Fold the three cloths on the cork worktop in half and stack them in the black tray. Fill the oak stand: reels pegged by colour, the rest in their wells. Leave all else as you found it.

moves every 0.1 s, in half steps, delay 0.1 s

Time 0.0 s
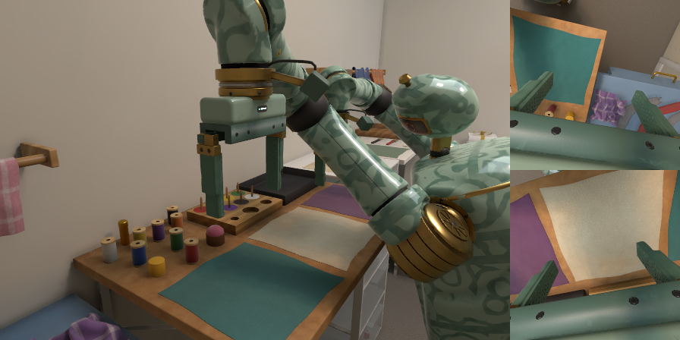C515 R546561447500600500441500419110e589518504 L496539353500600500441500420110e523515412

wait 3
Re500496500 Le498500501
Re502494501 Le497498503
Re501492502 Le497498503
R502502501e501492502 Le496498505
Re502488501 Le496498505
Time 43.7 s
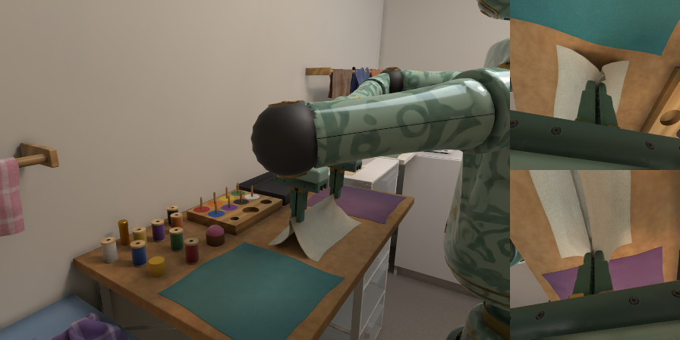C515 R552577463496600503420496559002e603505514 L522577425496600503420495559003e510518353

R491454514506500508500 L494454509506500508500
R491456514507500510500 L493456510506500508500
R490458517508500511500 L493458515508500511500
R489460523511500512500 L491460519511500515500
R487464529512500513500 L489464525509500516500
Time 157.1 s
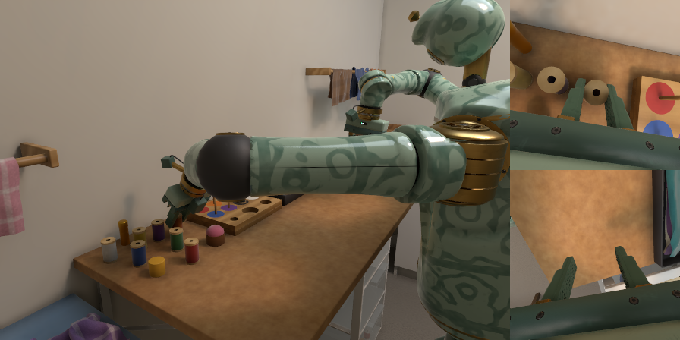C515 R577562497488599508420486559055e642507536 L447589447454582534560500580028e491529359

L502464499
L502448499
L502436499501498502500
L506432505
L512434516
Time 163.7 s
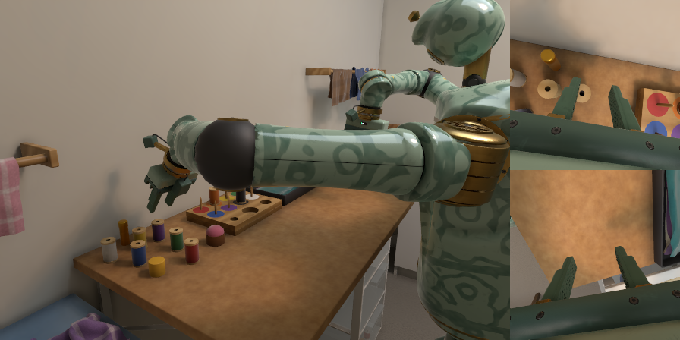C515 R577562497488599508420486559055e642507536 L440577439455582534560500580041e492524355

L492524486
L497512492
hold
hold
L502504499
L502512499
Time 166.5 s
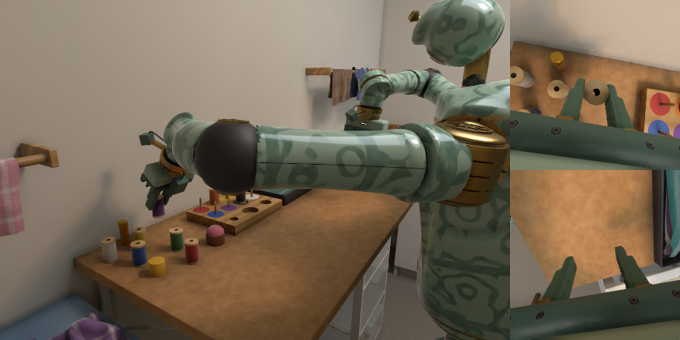C515 R577562497488599508420486559055e642507536 L440572438454582535560500580029e493524352

L543478535e499478523
L548494539
L552498544
L558498549
L562498551
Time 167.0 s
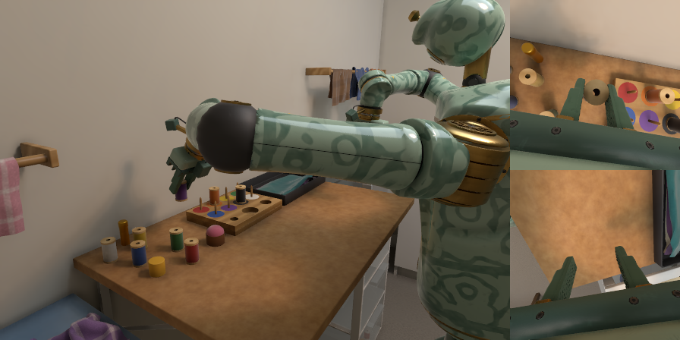C515 R577562497488599508420486559055e642507536 L453567449454582534560500580029e492519358

L562500551
L562500551
L562498551
L560500548
L551506542
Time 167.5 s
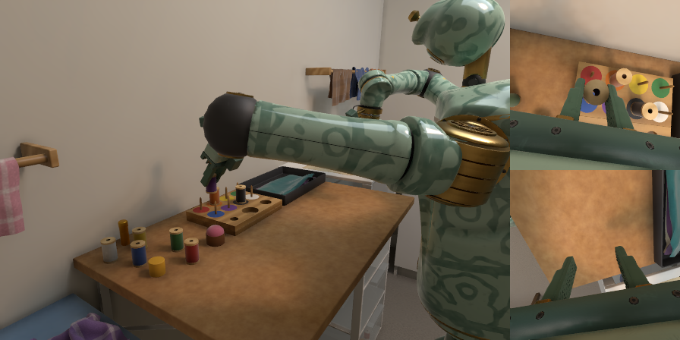C515 R577562497489599508420486559055e642507536 L469567463454582534560500580029e493517371

L542514534
L529516523e504500526
L521514515e504498519
L511506509
L504502502
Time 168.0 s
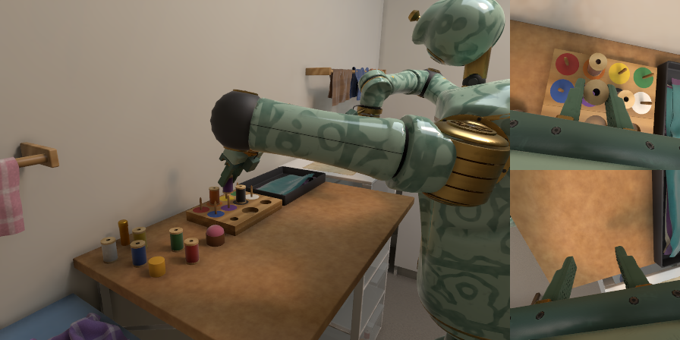C515 R577562497488599508420486559055e642507536 L478570471454582534560500580029e494517380

hold
hold
hold
L500502497
L500506497
L499508498
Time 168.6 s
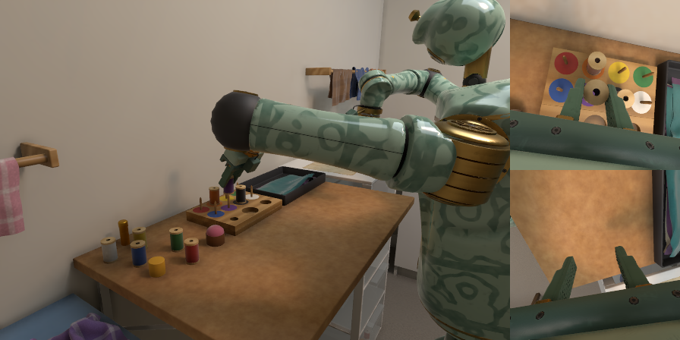C515 R577562497488599508420486559055e642507536 L478571471454582534560500580029e494517380

L500508500
L502508499
L502508499
L500510500
L500510500
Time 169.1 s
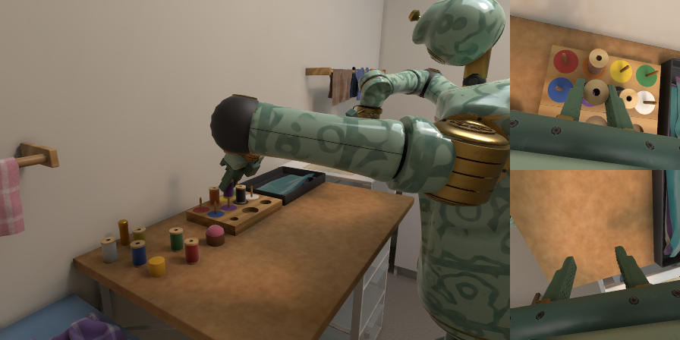C515 R577562497488599508420486559055e642507536 L478574471454582534560500580029e494518380

L502510499
L502510499
L502510499
L502508499
L500508500
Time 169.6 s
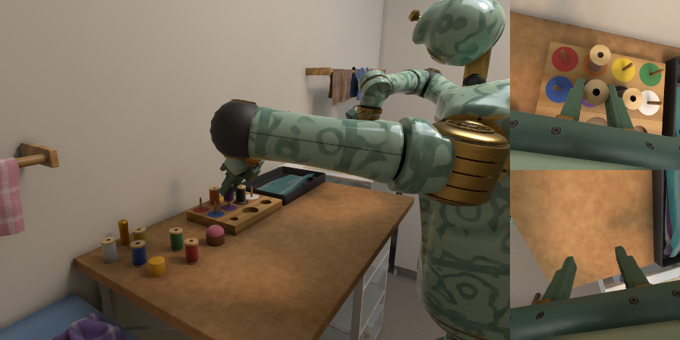C515 R577562497488599508420486559055e642507536 L478577471454582534560500580029e494520381

L500510500
L502510499
L502510499
L502510499
L500508500
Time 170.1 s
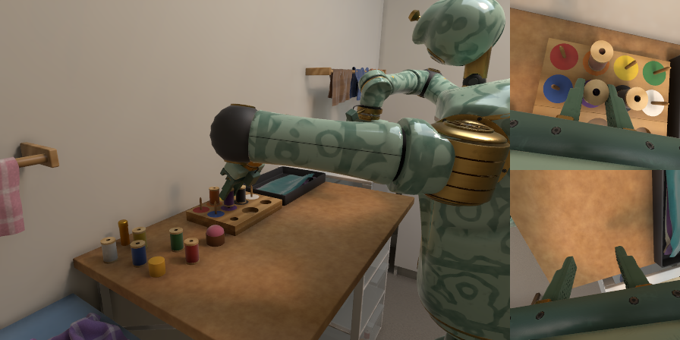C515 R577562497488599508420486559055e642507536 L478580470454582534560500580029e494522381

L500508500
L502508499
L502506499
L502504499
hold
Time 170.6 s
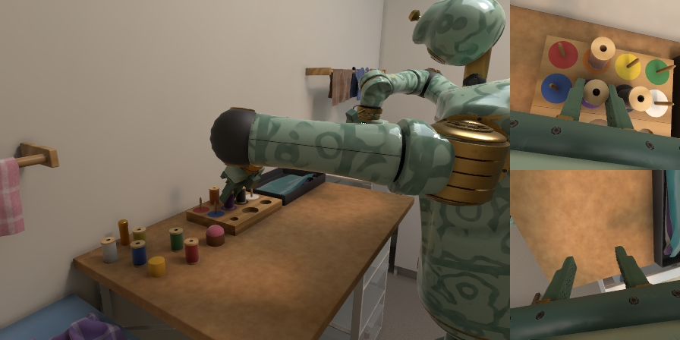C515 R577562497488599508420486559055e642507536 L478582471454582535560500580029e494523381

hold
L500500500
hold
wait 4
L502500499500500500510
L502496499500500500508
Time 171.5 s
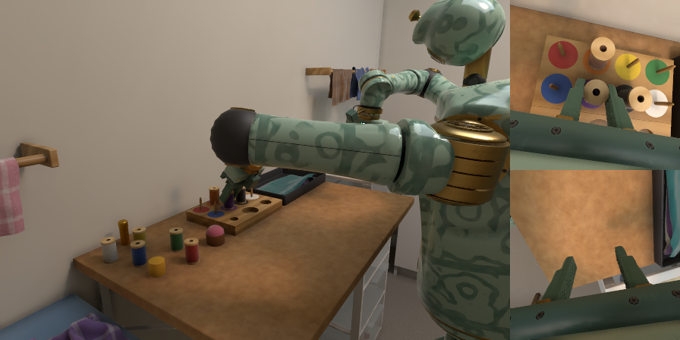C515 R577562497488599508420486559055e642507536 L478582471454582534560500580029e494523381

L500478500
L500458500
L500448497
L495448494
L476460478
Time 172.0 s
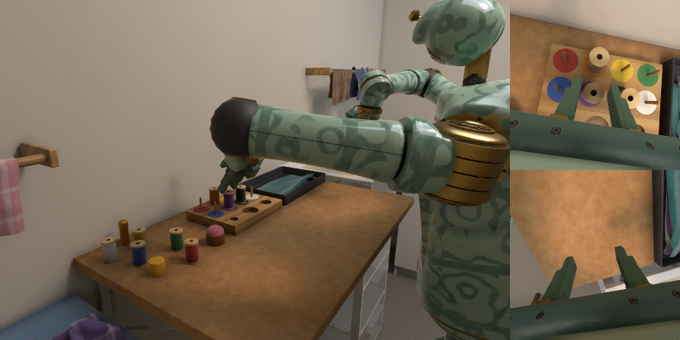C515 R577562497488599508420486559055e642507536 L478573470454582535560500580037e494519380

L459478461
L450490452
L449498450
L449500450
L448500449
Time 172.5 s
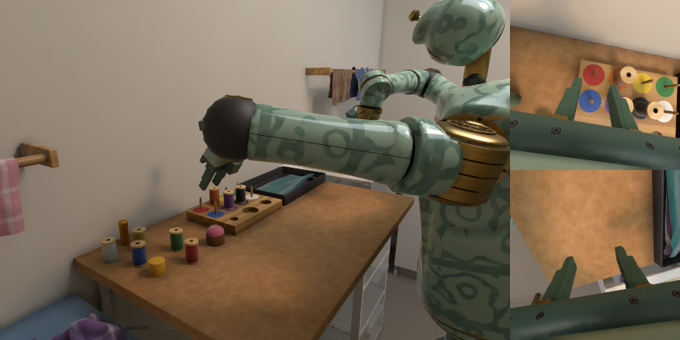C515 R577562497488599508420486559055e642507536 L466569459454582534560500580037e492518369

L447502447
L447502447
L448502449
L449502450500500500503
L449504450
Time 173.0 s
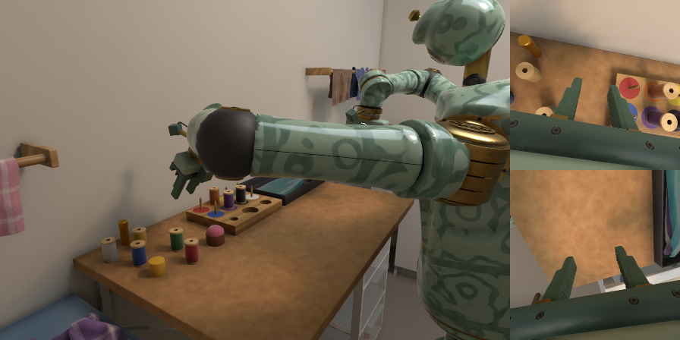C515 R577562497488599508420486559055e642507536 L451570445454582534560500580037e492521357

L450504452e505502469
L453504455
L457506457
L461510459
L463516463
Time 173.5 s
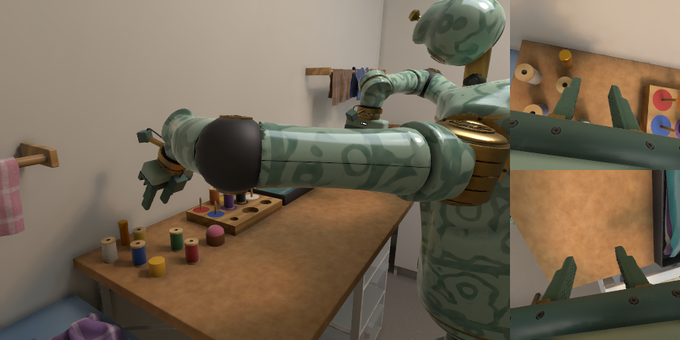C515 R577562497488599508420486559055e642507536 L438572433455582535560499580040e493523349

L468526469
L475536476
L483534483
L491526487
L495512494
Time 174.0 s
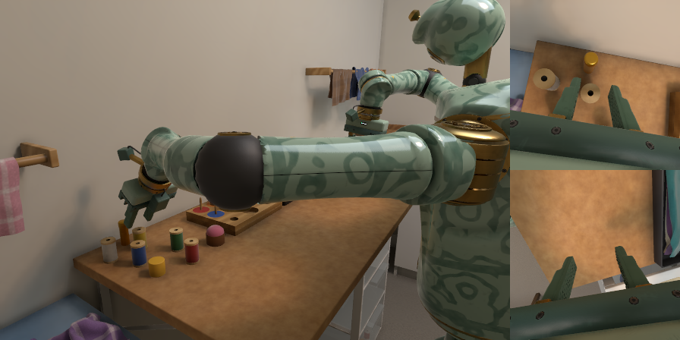C515 R577562497488599508420486559055e642507536 L431580426455582534560500580040e494527346

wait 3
L502498499
hold
L502504499
L500512500
L501520502498498501500
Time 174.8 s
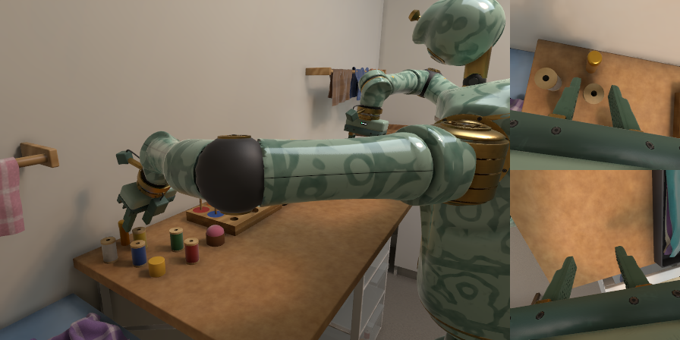C515 R577562497488599508420486559055e642507536 L431581425454582534560500580040e494528345

L503522500
L503522500501500502500
L502520499
L502516499
L502510499
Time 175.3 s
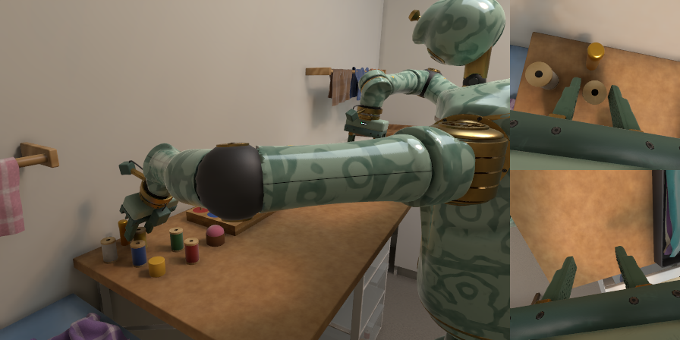C515 R577562497488599508420486559055e642507536 L431587426453582534559500581040e494530346

hold
hold
L500498500500500500460
hold
hold
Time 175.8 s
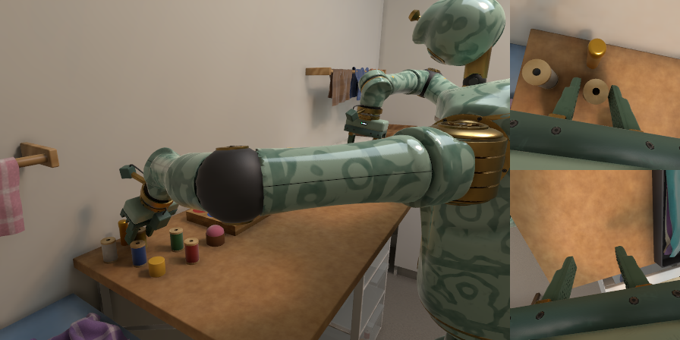C515 R577562497488599508420486559055e642507536 L431589426453582534559500581034e494531346

hold
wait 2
L502480499
L502460499
L502442499
L501432502
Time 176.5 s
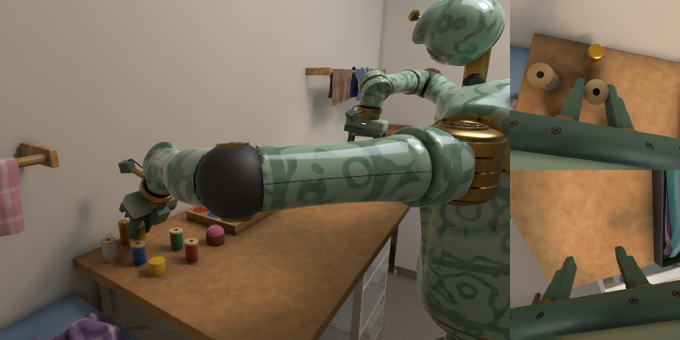C515 R577562497488599508420486559055e642507536 L431585426453582534559500581029e494529345

L509426513e500460507
L519430526e499460516
L526452536
L531478542
L534492550
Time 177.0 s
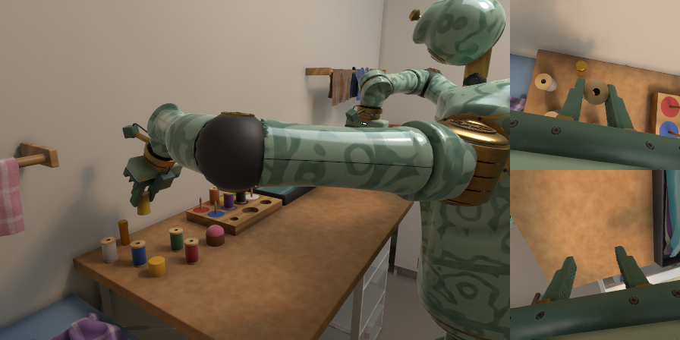C515 R577562497488599508420486559055e642506536 L434568431454582534559500580029e494521348

L536498553
L540500555
L544500560
L545500561
L544500564
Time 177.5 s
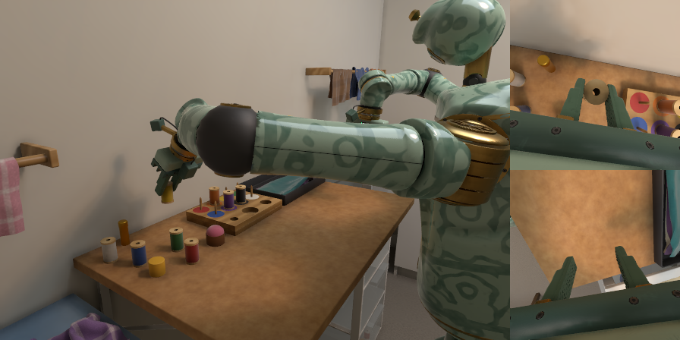C515 R577562497488599508420486559055e642506536 L445567446453582534559500581029e492520358

L547498567
L547498567
L548498566
L548498566500500500500
L545498566
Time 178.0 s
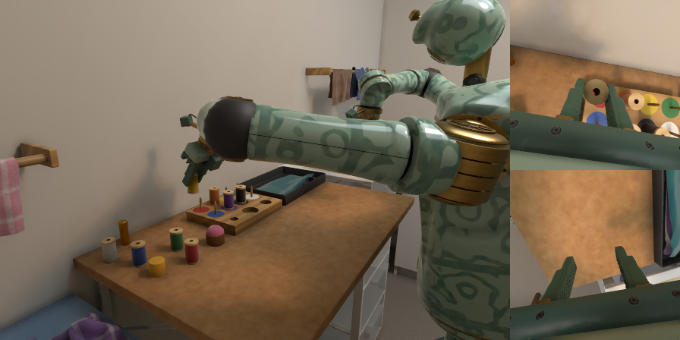C515 R577562497488599508420486559055e642506536 L457567464453582534559500581029e493518374

L545500566e515490565
L544498564
L544498560
L536506550
L531514542
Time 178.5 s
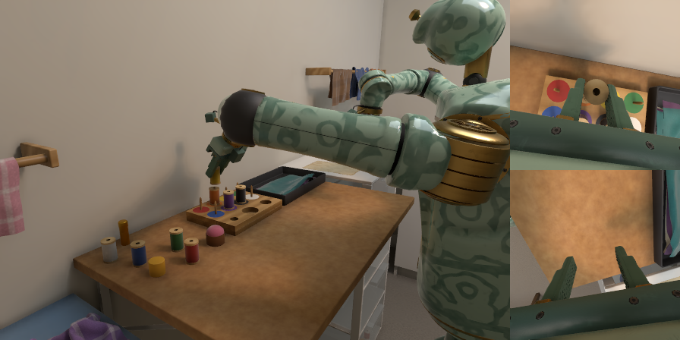C515 R577562497488599508420486559055e642506536 L470567482453582534559500581029e497517391

L524516532
L516514523
L510508510
hold
hold
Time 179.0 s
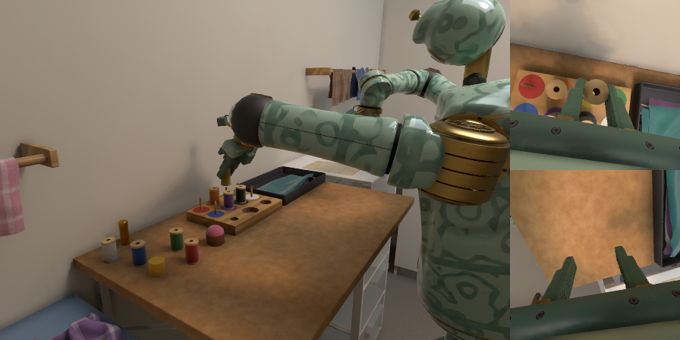C515 R577562497488599508420486559055e642506536 L475571490453582534559500581029e500519399

hold
hold
L500502497
L502504496
L502506496
L502508499
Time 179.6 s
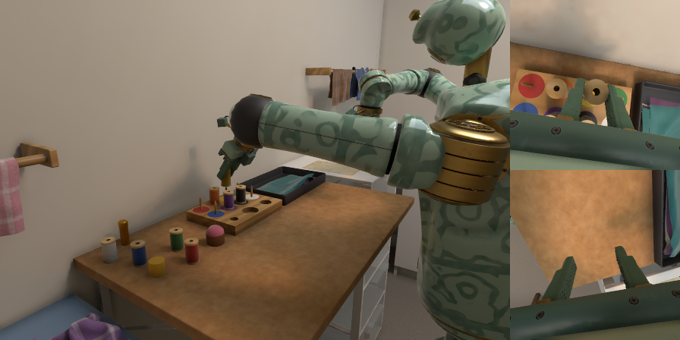C515 R577562497488599508420486559055e642506536 L475571489453582534559500581029e500519399

L502510499
L502510499
L502510499
L502510499
L502510499
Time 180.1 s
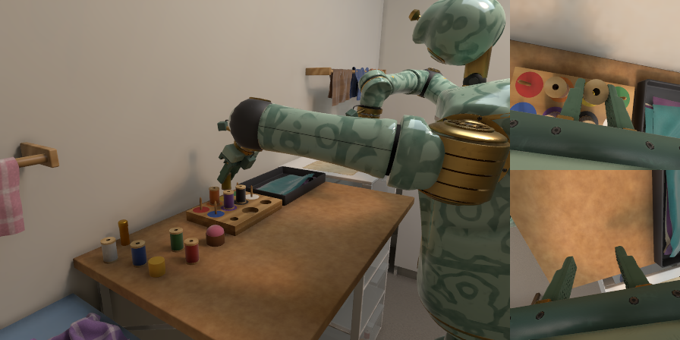C515 R577562497488599508420486559055e642506536 L475574489453582534559500581029e500521399

L500508500
L500508500
L502510499
L502510499
L500510500
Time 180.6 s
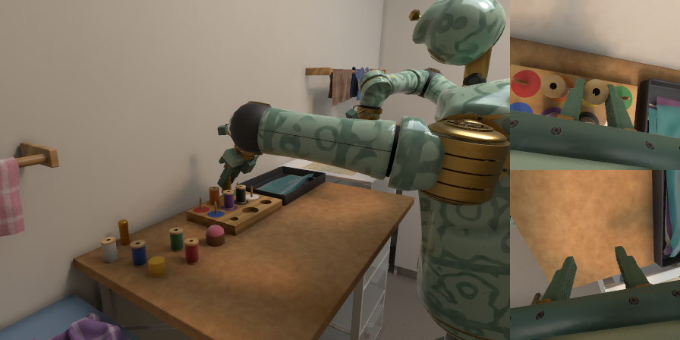C515 R577562497488599508420486559055e642506536 L475577489453582534559500581029e500522399

L500510500
L502508499
L502508499
L502510499
L502510499
